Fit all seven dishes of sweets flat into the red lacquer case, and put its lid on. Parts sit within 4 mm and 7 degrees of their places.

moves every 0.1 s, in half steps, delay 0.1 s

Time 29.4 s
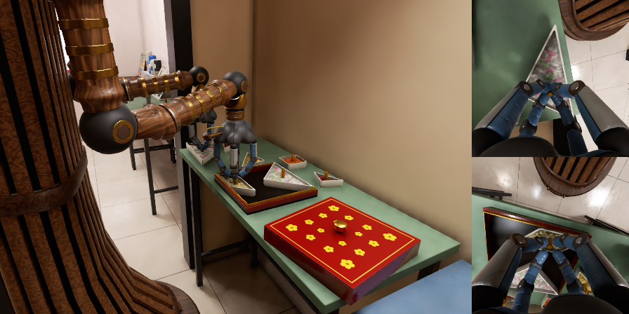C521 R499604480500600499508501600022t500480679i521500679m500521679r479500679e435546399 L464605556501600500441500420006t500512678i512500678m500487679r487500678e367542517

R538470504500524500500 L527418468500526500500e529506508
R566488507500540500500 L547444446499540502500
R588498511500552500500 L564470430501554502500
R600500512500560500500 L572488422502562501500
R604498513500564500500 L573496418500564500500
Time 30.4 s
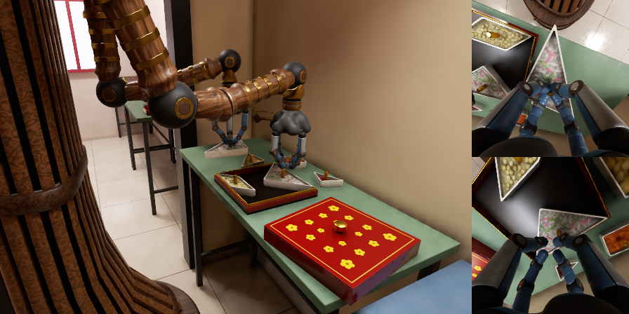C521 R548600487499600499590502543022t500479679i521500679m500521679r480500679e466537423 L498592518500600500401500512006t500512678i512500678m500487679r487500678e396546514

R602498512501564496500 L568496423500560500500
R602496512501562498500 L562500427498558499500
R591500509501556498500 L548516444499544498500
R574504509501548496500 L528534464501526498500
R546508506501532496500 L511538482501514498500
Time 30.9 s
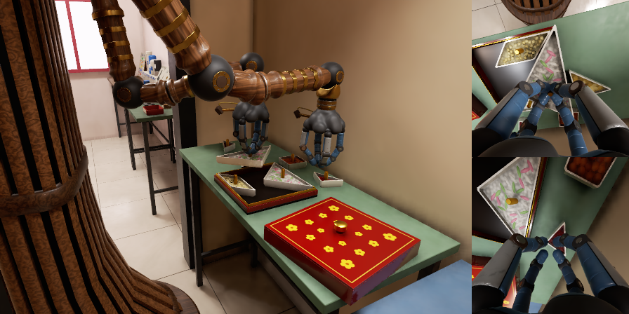C521 R573601490498600499600502492022t500479679i521500679m500521679r480500679e483525434 L513595502499600500415500553006t500512678i512500678m500487679r487500678e410545507

R522510504501514496500 L501528496
R504510499501504496500 L496514501
hold
L498498499
R498498499
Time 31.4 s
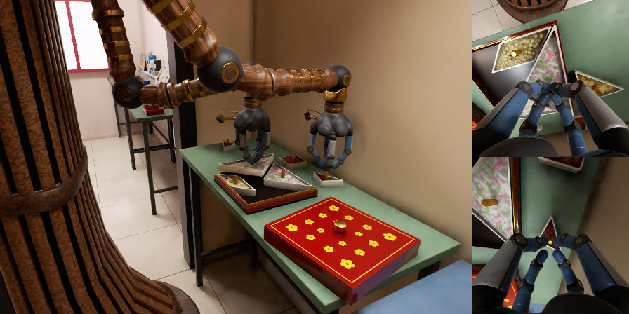C521 R578603490500600500598500481022t500479679i521500679m500521679r480500679e489521437 L513601501500600500418500557006t500512678i512500678m500487679r487500678e410545507

hold
hold
hold
R496498499
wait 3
R498500499 L498500499
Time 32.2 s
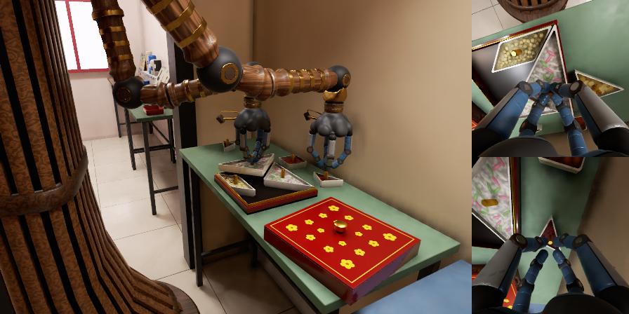C521 R577603491500600500598500481022t500479679i521500679m500521679r480500679e488521437 L513601501500600500417500556006t500512678i512500678m500487679r487500678e410545507

R498506499 L496504499499500502500
R496508499 L497506497
R496508499 L499506498
R498508499 L499506498
R498508499 L498506499
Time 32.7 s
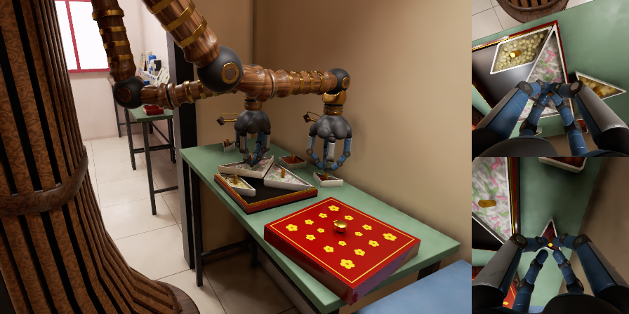C521 R577606491500600500598500481022t500479679i521500679m500521679r480500679e489521437 L513603501499600499417500556006t500512678i512500678m500487679r487500678e410545506

R496508499 L498506499
R496510499 L498506499
R498510499 L498506499
R501508498 L498508499
R499508498 L499508498
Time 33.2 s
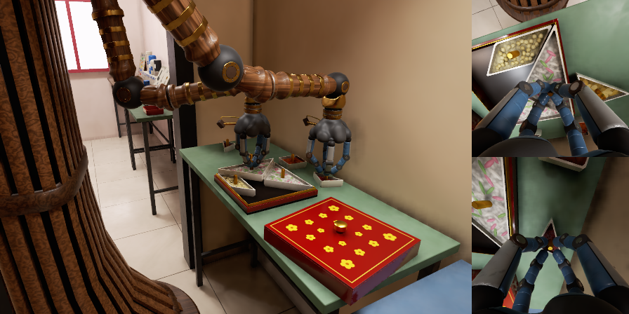C521 R577609491500600500598500481022t500479679i521500679m500521679r480500679e489520437 L513607501499600499417500556006t500512678i512500678m500487679r487500678e410545507

R496508499 L499506498
R498506499 L498506499
R498506499 L498506499
R499506498 L498506499i467501475r531501477
L498506499
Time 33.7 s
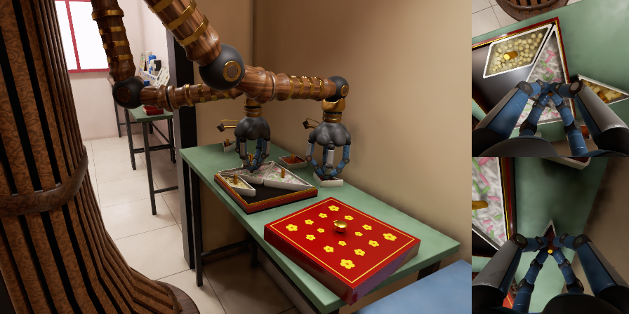C521 R577612491500600500598500481022t500479679i521500679m500521679r480500679e490519437 L513609501499600499417500556006t500512678i512500678m500487679r487500678e409545507

L498504499
hold
hold
Rt500504500i496500500m500496500r503500500 L499500498t500484490i478501485m500523485r522501486
Rt500505500i495500500m500495500r504500500 Lt500496498i494500497m500506497r505500497
Rt500505500i494500500m500495500r505500500 Lt500501500i501500500m500499500r499500500
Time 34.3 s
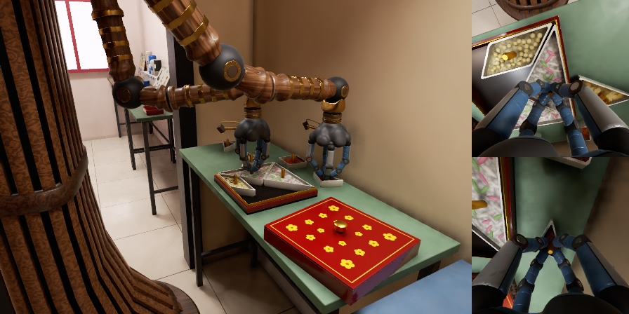C521 R577612491500600500598500481016t500483679i518500679m500518679r481500679e490519437 L513610501499600500417500556007t500513679i512500679m500487679r486500678e409545507

Rt500505500i494500500m500494500r505500500 Lt500501500i501500500m500499500r499500500
Rt500505500i494500500m500494500r505500500 Lt500502499i502500499m500498499r499500499
Rt500505500i494500500m500499500r500500499 Lt500502499i502500499m500498499r498500499
Rt500503498i495500497m500495497r504500497 Lt500505500i506500500m500494500r495500500
Rt500512492i482500488m500481488r518500489 Lt500505500r493500500
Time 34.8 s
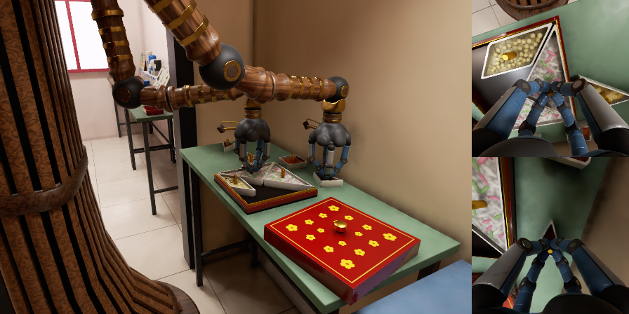C521 R577612491500600500598500481009t500487680i513500680m500516680r484500679e490519437 L513610501499600499417500556014t500517678i516500678m500483678r482500678e409545507

Rt500520486i471500478m500468478r531500480 Lr496500501
R498496499t500517489i475500483m500472482r526500484 Lr499500501
R498490499 L496494499
R496476499m500474483 L496478499i501500500
R492456498500494500500 L498462501
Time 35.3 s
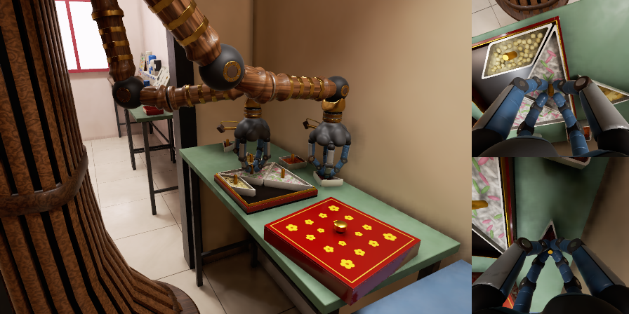C521 R577610491500600500598500481006t500488678i512500679m500514679r486500678e489520437 L513608501499600499417500556022t500521678i520500679m500479679r479500679e409545507

R485428496500484500500t500517489i475500483m500473482 L495454511
R475416493500472500500t500519487i471500479m500469479r529500481 L491458529500498500500
R463432492500456500500t500522485i468500476m500466475r532500477 L480476561500496500500
R451458491498442501500t500523484i466500474m500464473r534500475 L472494592500494500500
R447482490498438501500 L467500611500492500500
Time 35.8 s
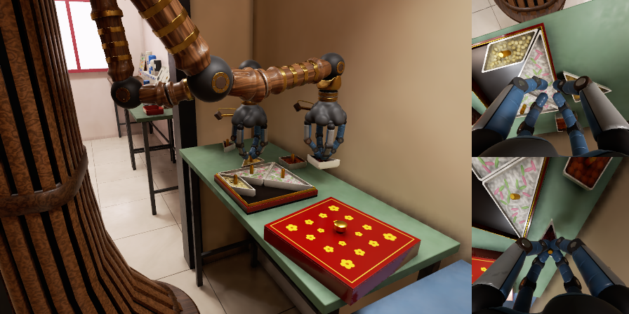C521 R569592489501600500599499515006t500488678i512500679m500514679r486500678e481527432 L509600514500600499416500554022t500521678i521500679m500479679r479500679e406546509

R447496488498436501500r533500476 L463500618500492500500
R447500488499436502500 L462500622500492500500
R447500488499436502500 L462498622502492501500
R447500488499436502500 L462498620502494501500
R445500488499438502500 L462498620502494499500
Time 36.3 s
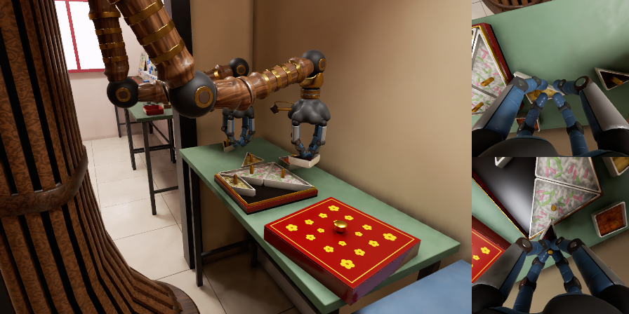C521 R555592487501600500571499570006t500488678i512500679m500514679r486500678e472534423 L500600548500600498412501548022t500521678i521500679m500479679r479500679e403546513

R447498488499438502500 L462498622502492499500
R447498488499436502500 L465498619502492501500
R447500488500436500500 L467498609504492501500
R447500488500438500500 L472500590504494501500
R447498488498438501500 L481504557
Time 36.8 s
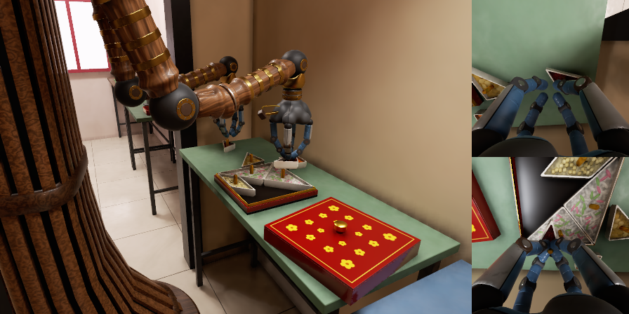C521 R542592484501600500524499597006t500488678i512500679m500514679r486500678e464539417 L491601577500600498409501542022t500521678i521500679m500479679r479500679e408545515

R448498486498438501500 L491508529502498499500e517496496
R448500486500438500500 L498512508
R448500486500436500500 L501512496
R447500488499436502500
R447500488499438502500 L501498498502500501500
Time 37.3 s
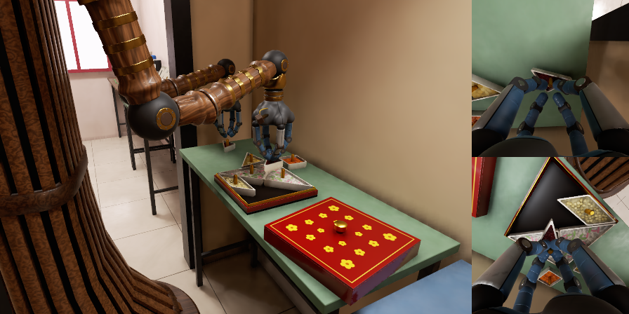C521 R526592481501600500458500591006t500488678i512500679m500514679r486500678e452543409 L489604583501600499409501541022t500521678i521500679m500479679r479500679e411545515

R447502488500438500500 L501498498
R451508489500442500500
R459528489500452500500
R470542490499464502500
R481538493499480502500
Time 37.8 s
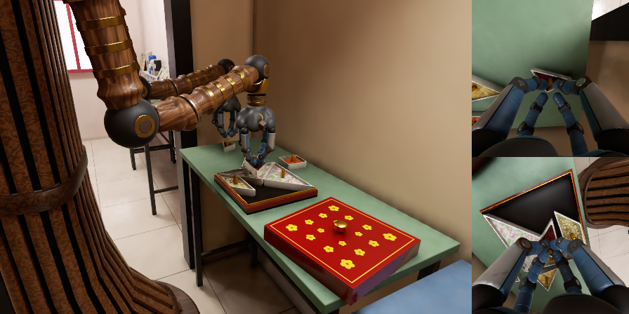C521 R514598479500600500419500559006t500488678i512500679m500514679r486500678e443545404 L489604584500600500409500541022t500521678i521500679m500479679r479500679e412545515

R492524498500492500500
hold
hold
R499498498
Rm499464473r533501476
hold
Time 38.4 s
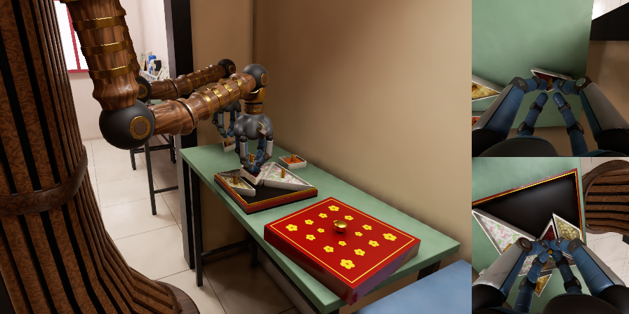C521 R513601479500600500417500556006t500488678i511500679m500514679r486500678e442545404 L489604584500600500409500541022t500521678i521500679m500479679r479500679e412545515

hold
hold
R499498496 L499498496
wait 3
R501502496 L498500499
R502504494502500501500 L498504499
R500506492 L499506498
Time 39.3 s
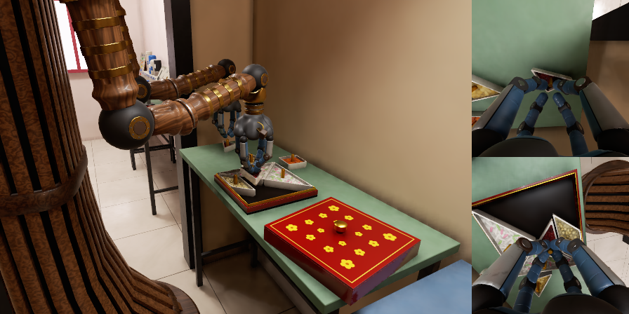C521 R513602478500600500417500556006t500488678i511500679m500514679r486500678e442545403 L489604583500600500409500541022t500521678i521500679m500479679r479500679e411545515

R500508494502500501500 L499508498
R499508498 L499508498
R499508498 L499508498
R499508498 L499510498
R499508498 L499510498
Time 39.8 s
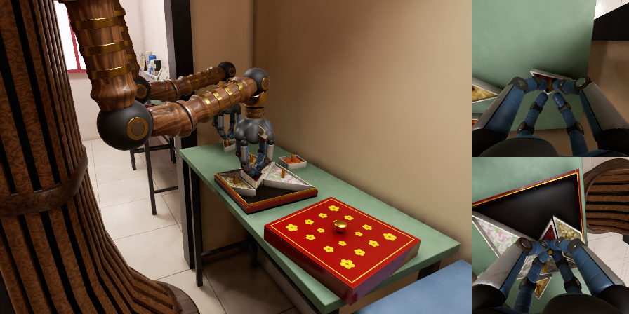C521 R513605478499600501417499556006t500488678i511500679m500514679r486500678e441545403 L490607583500600499409500541022t500521678i521500679m500479679r479500679e411545515

R499508498 L499508498
R499508498 L499508498
R501508498 L499508498
R499508498 L499508498
R498508499 L499508498
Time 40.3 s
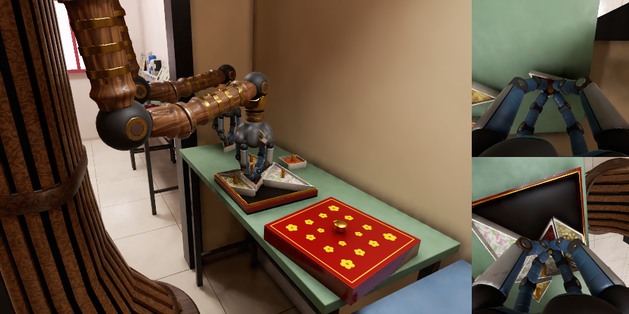C521 R513607478499600501417499556006t500488678i511500679m500514679r486500678e441545403 L490610583500600499409500541022t500521678i521500679m500479679r479500679e411545515

R498508499 L499508498
R501508498 L499504498
R499508498
R499506498
hold
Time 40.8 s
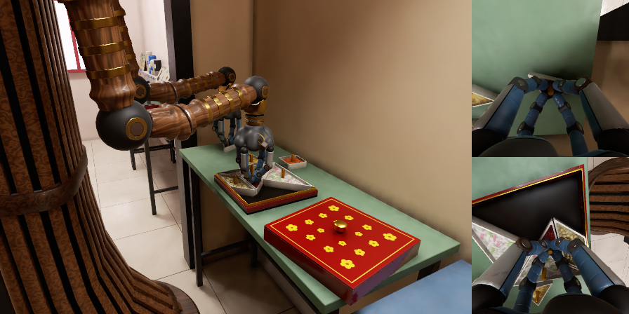C521 R513610478499600501417499556006t500488678i511500679m500514679r486500678e441545403 L490612583500600500409500541022t500521678i521500679m500479679r479500679e411545515

Rt499523484r533502477
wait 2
Rt500512493i482500489m499480488r518501490 Lt500496500i495500500m500505500r505500500
Rt500499500i499500500m500499500r501500500
Ri501500500m500501500r499500500 Lt500496501i495500500m500505500r505500500
R499502498t500499500i501500500m500501500r499500500 Lt500496501i495500500m500506500r505500500
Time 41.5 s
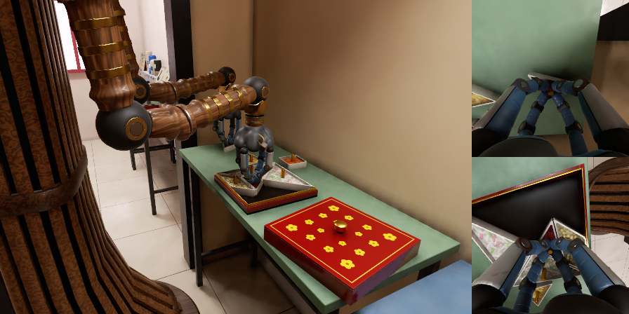C521 R513610478500600501417499556010t500486679i513500680m500515680r484500679e441545403 L489611583500600500409500541014t500517679i517500679m500483679r483500679e411545515

Rt500499499i501500499m500501499r498500499 Lt500496500i495500500m500506500r505500500
Rt500498499i502500499m500502499r498500499 Lt500494500i495500500m500506500r501500500
Rt500493499i508500499m500506499r494500499 L499500498t500495497i493500496m500507496r507500496
Rt500494501 Lt500486491i480500487m500521486r521500487
Ri505500501m500503500r496500501 Lt500478484i469500476m500532475r533500476
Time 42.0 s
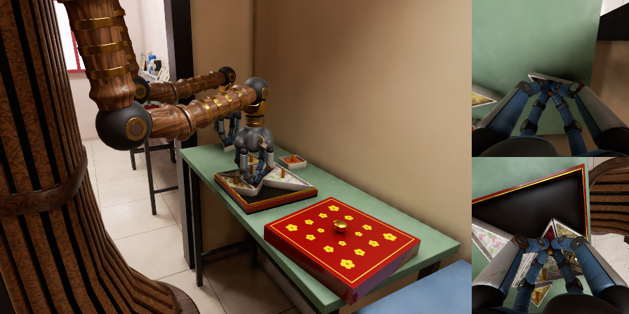C521 R513611478499600501417499556020t500480678i519500678m500520678r480500678e441545403 L490612583500600500409500541007t500514679i513500679m500487679r486500679e411545515

Rr500500501 Lt500481488i474500482m500527481r528500482
R499490498 L499488498t500483489i476500484m500525483r525500483
R499474498 L499472496500498500500i477500484
R499450496 L506446483500492500500
R498424493 L516418463500484500500
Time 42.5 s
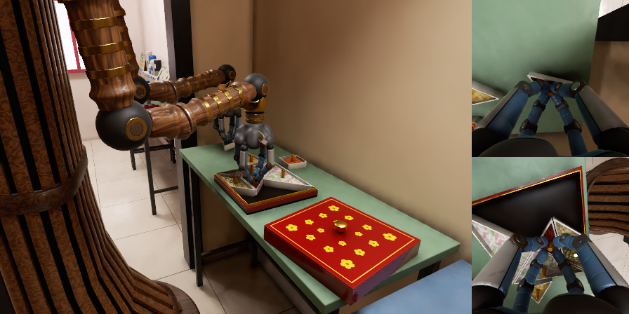C521 R513605478500600502417499556022t500479679i521500679m500521679r479500679e441545403 L490606582500600500408501539006t500513678i512500678m500487679r487500678e410545515

R494426476500502500500 L529418435500470500500t500481488i473500481m500528480r528500481
R490452450499508502500 L543440408500456500500t500479486i470500478m500531477r531500478
R484478419499514502500 L553466390499450502500t500476484i467500475m500534474r534500475
R479492391498518501500 L557486383499448502500
R476500378498518499500 L558496381498446499500
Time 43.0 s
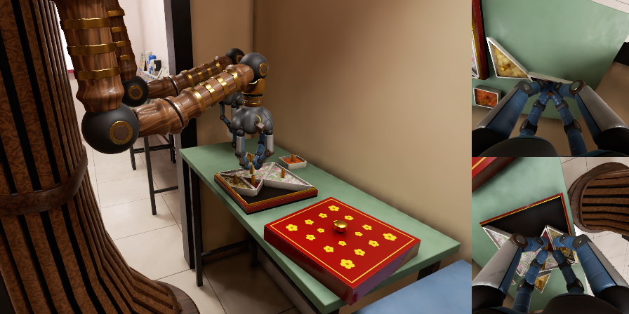C521 R511593465500600502422499562022t500479679i521500679m500521679r479500679e435546399 L501592561500600501400500505006t500513678i512500678m500488679r487500678e410545513

R475502374498520499500 L557498383498446499500
R473500373498520501500 L557498385498446499500
R475500376498520501500 L555498384498446499500
R477502382496520499500 L557498385499446498500
R478502395496518499500 L556498387499446498500e541490461
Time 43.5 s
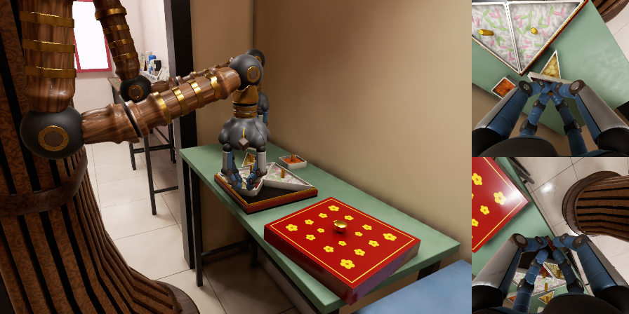C521 R504593430500600502435499576022t500479679i521500679m500521679r479500679e413544388 L517592528500600501411500454006t500513678i512500678m500488679r487500678e416544507

R483500423498512501500 L554498386498446499500
R489500456498508501500 L555498384498446499500
R495500480 L556498388501446498500
L554496386501446498500
L554496388499446498500
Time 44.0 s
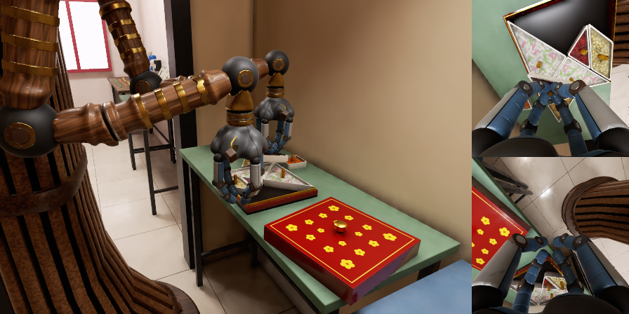C521 R501593415500600500442500581022t500479679i521500679m500521679r479500679e404542385 L534593493499600501451501413006t500513678i512500678m500488679r487500678e431539492

L554498388499446498500e552468435
L547512399499452498500e547466438
L538532417499460498500
L524538446499472498500
L510530476499488498500
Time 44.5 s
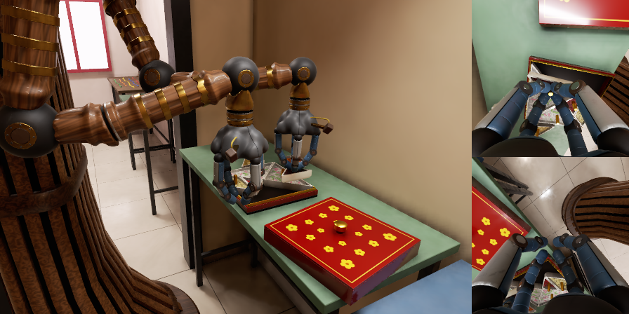C521 R501593415500600500442500581022t500479679i521500679m500521679r479500679e404542385 L546598468499600501491501400006t500513678i512500678m500488679r487500678e443530478

L502518494499496498500
L498506501
hold
hold
hold
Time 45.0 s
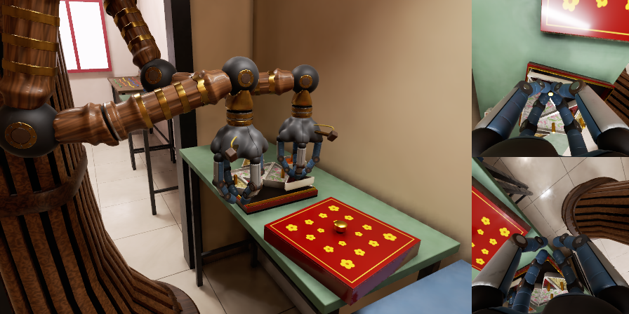C521 R501593416500600500442500581022t500479679i521500679m500521679r479500679e404542385 L547601467500600500493500400006t500513678i512500678m500488679r487500678e443530478

hold
hold
R497498503 L497498505
hold
R497498503 L497498503
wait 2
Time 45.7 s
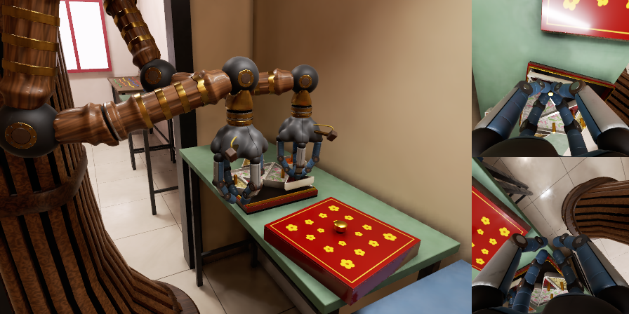C521 R501593416500600500442500581022t500479679i521500679m500521679r479500679e404542385 L547601467500600500493500400006t500513678i512500678m500488679r487500678e443531478

hold
L500502500502500501500
L500506500501500502500
L498506499
L498506501
L498508501
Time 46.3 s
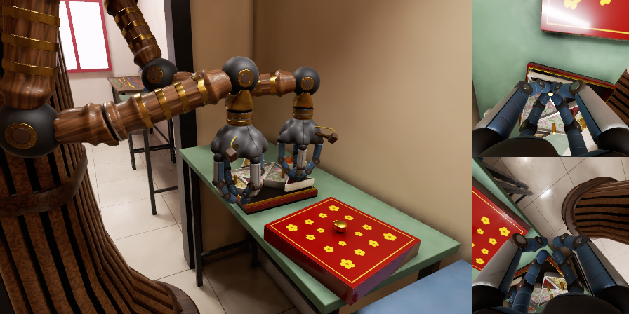C521 R501593416500600500442500581022t500479679i521500679m500521679r479500679e404542385 L547603467499600501493501400006t500513678i512500678m500488679r487500678e444530478

L498508501
L496508501
L498508501
L498508501
L498506501
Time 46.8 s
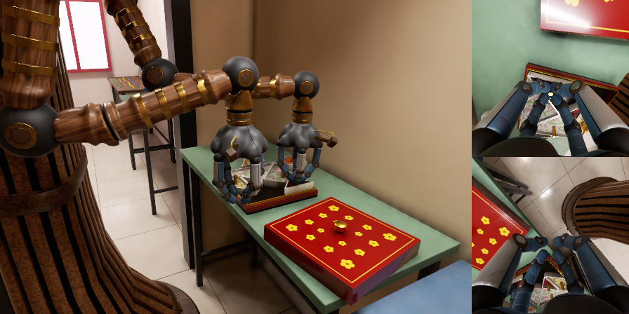C521 R501593416500600500442500581022t500479679i521500679m500521679r479500679e404542385 L547606467499600501493501400006t500513678i512500678m500488679r487500678e444530478

L498506501
L498508501
L498508499
L498508499
L498506501
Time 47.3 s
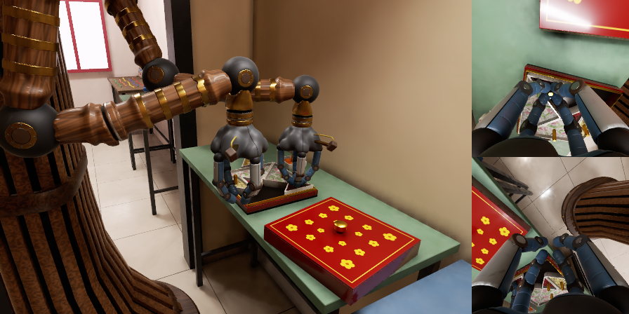C521 R501593416500600500442500581022t500479679i521500679m500521679r479500679e404542385 L547608467499600501493501400006t500513678i512500678m500488679r487500678e444530478

L498506501
L498504501
hold
Li468500476m499534473
hold
Lt500481488i474500482m499529480r528500481
Lt500492496i489500494m500512494r511500494
Lt500501500i501500500m500499500r499500500
Lt500501500i501500500m500499500
Lt500502499i501500499m500499499r499500499
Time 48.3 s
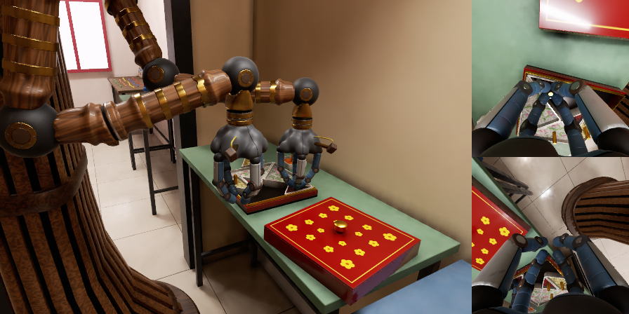C521 R501593416500600500442500581022t500479679i521500679m500521679r479500679e404542385 L547610467499600501493501400010t500515679i514500679m500486679r485500679e445530478

Lt500502499i502500499m500498499r498500499
Lt500505500i505500500m500494500r495500500
Lt500505500i506500500m500493500r494500500
Li505500501m500495501r496500501
Lt500501500m500498500
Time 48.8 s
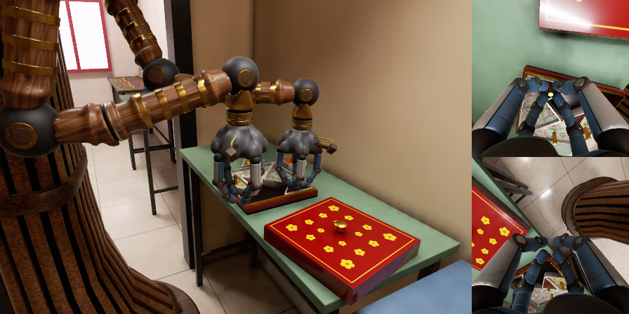C521 R501593416500600500442500581022t500479679i521500679m500521679r479500679e404542385 L547610467499600501493501400022t500521678i520500678m500479679r479500678e444530478

L498496501i501500501
L498484501
L498466501
L498438501
L497420503
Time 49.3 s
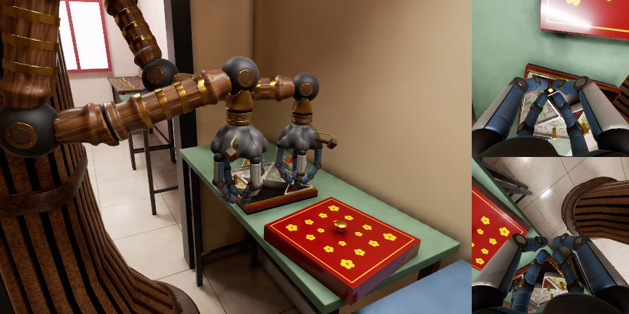C521 R501593416500600500442500581022t500479679i521500679m500521679r479500679e404542385 L547602467499600501493501400022t500521678i521500679m500479679r479500679e444530478

L492434516500502500500
L485464535
R498500508 L472486567499504502500
R499502518 L461496595499508502500
R502504548 L456500613500508500500
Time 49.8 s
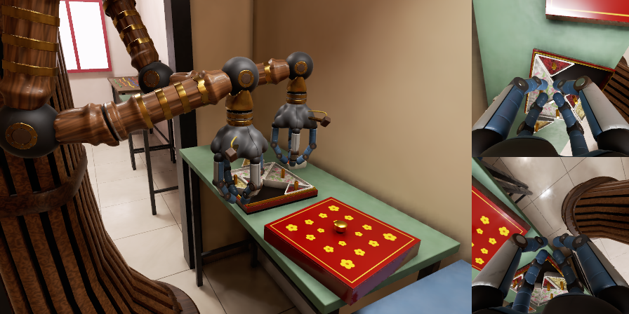C521 R501593417500600500442500581022t500479679i521500679m500521679r479500679e404542385 L542593481500600500488500401022t500521678i521500679m500479679r479500679e438534484

R505506578 L453500618500508500500
R509506600 L450500619500508500500
R511508615 L452500620499508502500
R512508621 L453500618501510502500
R511508623502500499500 L451500617502510501500e475512531
